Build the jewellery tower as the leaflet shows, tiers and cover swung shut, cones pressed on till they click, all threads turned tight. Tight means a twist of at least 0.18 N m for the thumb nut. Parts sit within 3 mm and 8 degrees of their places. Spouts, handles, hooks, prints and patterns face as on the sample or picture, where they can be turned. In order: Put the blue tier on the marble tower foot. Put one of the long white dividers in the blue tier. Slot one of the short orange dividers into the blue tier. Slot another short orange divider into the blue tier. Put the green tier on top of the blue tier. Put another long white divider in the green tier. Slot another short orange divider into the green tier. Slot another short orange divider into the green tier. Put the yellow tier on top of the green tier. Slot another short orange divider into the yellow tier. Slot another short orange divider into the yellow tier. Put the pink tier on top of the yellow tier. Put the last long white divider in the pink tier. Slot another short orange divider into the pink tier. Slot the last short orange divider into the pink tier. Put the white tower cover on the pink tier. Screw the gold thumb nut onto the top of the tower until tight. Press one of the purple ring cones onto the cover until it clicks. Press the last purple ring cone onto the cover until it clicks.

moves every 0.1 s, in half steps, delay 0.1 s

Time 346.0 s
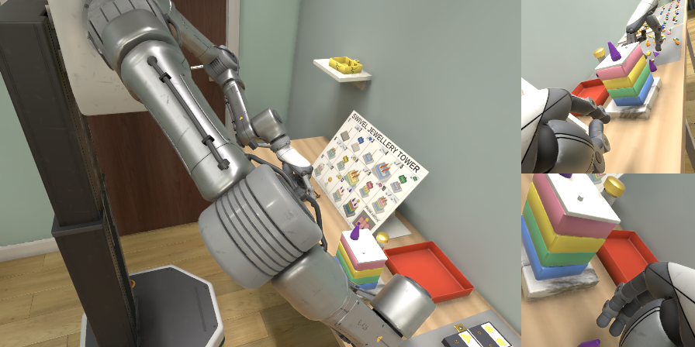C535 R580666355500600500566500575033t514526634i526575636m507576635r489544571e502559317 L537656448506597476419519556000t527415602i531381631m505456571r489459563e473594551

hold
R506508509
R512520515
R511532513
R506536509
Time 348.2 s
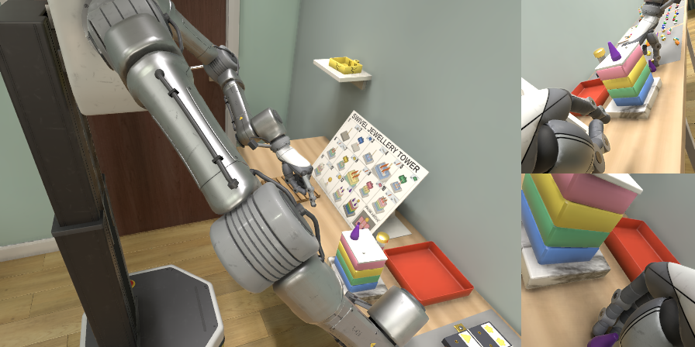C535 R582678357500600500566500575013t516534635i526564636m507563636r489544571e504570323 L537656448506597476419519556000t527415602i531381631m505456571r489459563e473594551

Rt502514497i499493498m500497498r500500497
R498486501t501513497r500500497
R498468501t501512497m500496498r500500497
R497446503t501511497m499495498r500500497
R495430509500502500500t501511497r500500497
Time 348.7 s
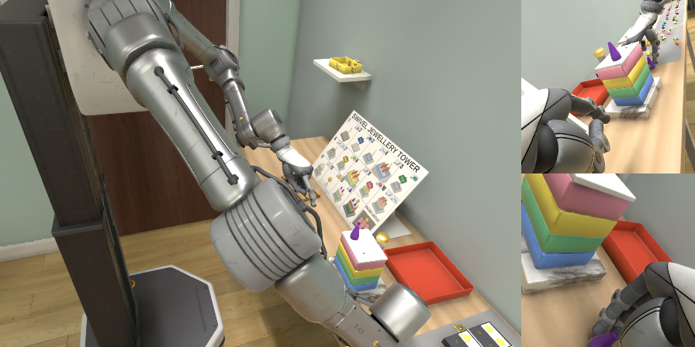C535 R582674357500600499566500575011t516536635i526563636m507564635r489544567e504567322 L537656448506597476419519556000t527415602i531381631m505456571r489459563e473594551

R493418514502506499500t501512496i498492497r500500497
R490410517500510500500t501513496i498491497m500495498r500501497
R490402523500512500500t501515495r500501497
R488398529501514502500t501515495m500495497r500501497
R484406541501514502500t501515495
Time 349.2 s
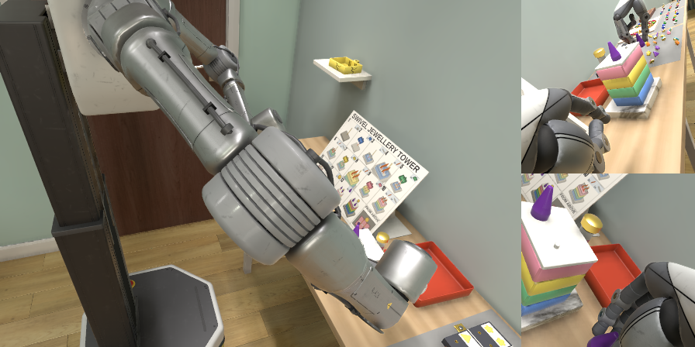C535 R581651361501600499572500569010t516536634i526563636m506563635r489545563e504547315 L537656448506597476419519556000t527415602i531381631m505456571r489459563e473594551

R479418560501516502500t501514495i498490496r500501498
R471444578502516499500t501513496m500494497
R465472591502514499500t501513496r500502499
R467492584501512502500t501513496e551472542
R474498564499508503500t501513496i497491497e545478538
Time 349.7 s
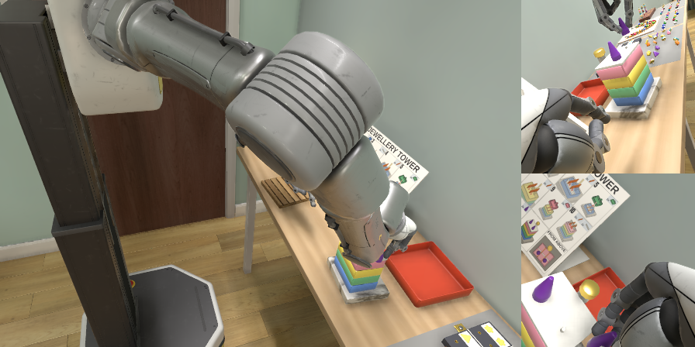C535 R574636380500600500581500558009t516538634i527562636m506563635r489547560e509527317 L537656448506597476419519556000t527415602i531381631m505456571r489459563e473594551

R483498539498504501500t501513496
R488498520500502500500t501513496
Rt500513496
Rt500513496
Rt500511497i498491497m500495498
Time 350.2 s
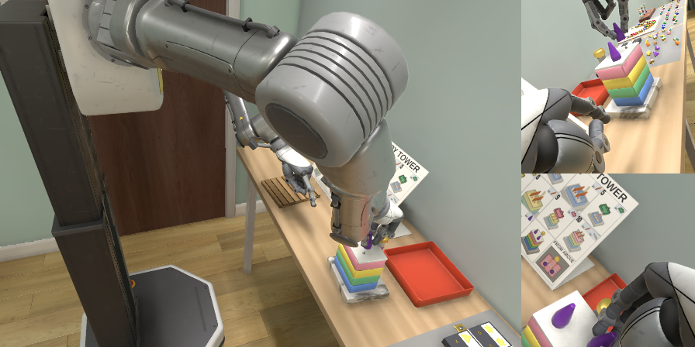C535 R571636387500600500583500556009t516538634i526563636m506563635r489547560e515524322 L537656448506597476419519556000t527415602i531381631m505456571r489459563e473594551

Rt500509497i498493497m500496498
Rt500509497
Rt500509497i499494498
R496500501t500510497
R496510501t500510497
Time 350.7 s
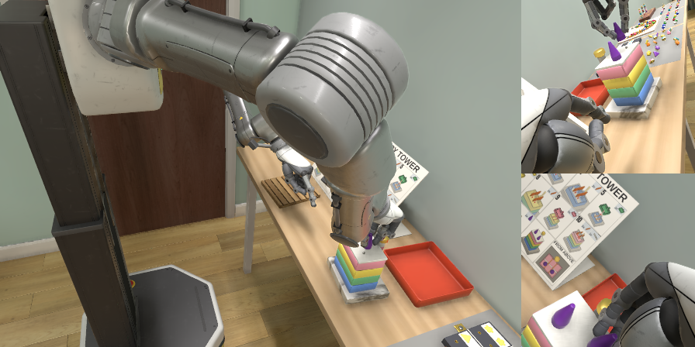C535 R571636387500600500583500556010t516537634i526563635m506563635r489547560e515524322 L537656448506597476419519556000t527415602i531381631m505456571r489459563e473594551

R496520501t500510497
R498520501t500510497
R497516499t499510497
R498514501t499510497
R496510501t499510497
